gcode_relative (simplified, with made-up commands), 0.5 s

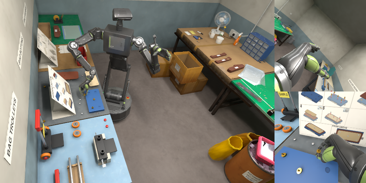R 571 -175 60, 50 28 -82, 48 -88 0, 6, tips 15 32 124, 16 61 126, 6 44 68, -10 41 61, -22 40 55. L 472 439 591, 99 -12 8, -10 -97 -22, 96, tips 15 12 123, 21 -106 124, 4 -106 125, -13 -107 122, -28 -104 102. Base. Camera 1685 335 1332, -72 -1 -70, -16 98 15

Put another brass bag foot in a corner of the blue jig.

T1 G91 G1 X44.3 Y102.4 Z11.2 A0.1 B-0.1 C8.9 S0.0
T1 M100 (thumb) 0.4 8.0 -2.3
T1 M100 (index) 1.5 -9.4 -3.2
T1 M100 (middle) 0.1 0.1 -4.2
T1 M100 (ring) -0.2 1.9 -3.2
T1 M100 (little) 0.8 1.0 -2.0
T2 G91 G1 X0.0 Y0.6 Z-0.2
